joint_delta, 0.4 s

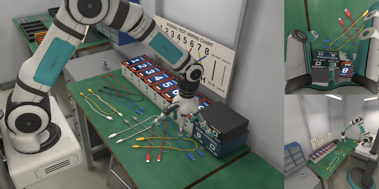R joints 11 29 105 0 47 -56, 566 -97 188, -3 1 -100, 71 70 -1, 100, tips 0 -61 147, 111 -36 131, 33 46 146, -33 46 146, -111 -36 131. Torso joints 737. Base. Camera 50 -676 861, 41 71 -57, 86 -51 -1

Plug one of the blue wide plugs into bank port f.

R506533485499477570486t500509500i502499498m496494500r504494500l498499498 B500500500
